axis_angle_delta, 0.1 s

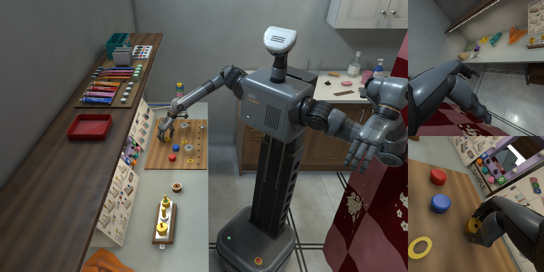R 210 -601 37, 0 1 -100, 99 -11 0, 37, tips 16 21 123, 26 74 125, 6 75 125, -13 41 58. L 266 440 545, 0 0 -100, -100 0 0, 96, tips 17 13 122, 29 -106 123, 6 -107 125, -18 -107 121. Base. Camera 1124 594 1158, -58 -56 -60, -69 72 0

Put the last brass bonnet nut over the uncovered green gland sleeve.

right position: 1.0 1.2 2.0; rotation: 0.00 0.00 1.00 2.5; gripper: 2.3; thumb: 0.3 2.5 -0.7; index: -0.1 -1.3 -0.2; middle: 0.0 -1.3 -0.3; ring: 0.0 0.0 0.0
left position: 0.0 0.1 0.0
base: 0.0 0.0 0.0
